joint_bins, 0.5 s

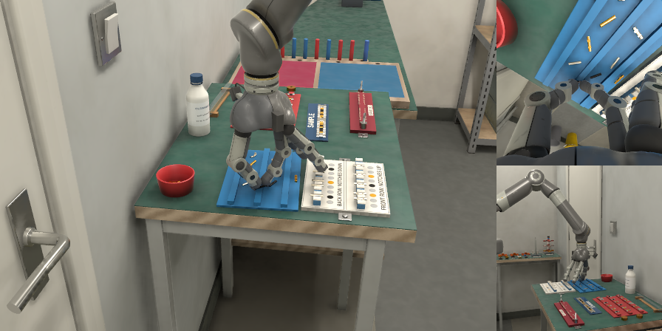R joints 2 50 -28 100 23 46 93, 569 -228 40, 0 0 -100, -91 -42 0, 1, tips 0 -14 176, 30 117 164, 0 10 178, -30 116 164. Torso joints 807. Base. Camera 636 616 536, -4 -87 -49, -100 5 -1

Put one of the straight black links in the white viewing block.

123 106 116 161 135 120 146 0 128 128 128 128 127 129 128 128 128 128 120 133 128 128 128 128
